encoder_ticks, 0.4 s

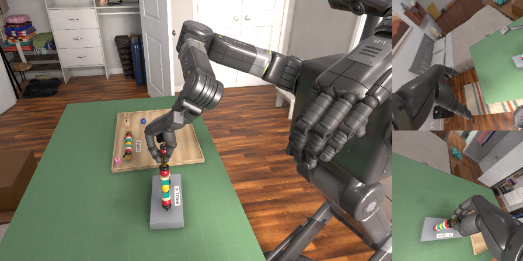R joints 113 28 -105 104 75 -99 118, 492 -141 212, 0 0 -100, 70 -72 0, 0, tips 15 37 124, 24 51 125, 5 53 125, -10 42 56, -22 42 51. L joints 131 54 -76 113 98 -104 60, 363 219 438, 0 0 -100, -100 0 0, 96, tips 15 12 123, 21 -106 124, 4 -106 125, -13 -107 122, -28 -104 102. Torso joints 320. Base. Camera 665 437 643, -37 -78 -51, -91 43 0
3331,2365,858,3228,2899,920,3387,0,15,37,124,24,51,125,5,53,125,-10,42,56,-22,42,51,3538,2663,1179,3335,3162,864,2733,96,15,12,123,21,-106,124,4,-106,125,-13,-107,122,-28,-104,102,320,0,0,2048

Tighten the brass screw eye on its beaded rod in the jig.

3327,2349,861,3208,2914,892,3426,0,18,56,116,21,42,121,5,43,120,-10,43,56,-21,41,51,3538,2663,1180,3335,3162,864,2733,96,15,12,123,21,-106,124,4,-106,125,-13,-107,122,-28,-104,102,320,0,0,2048
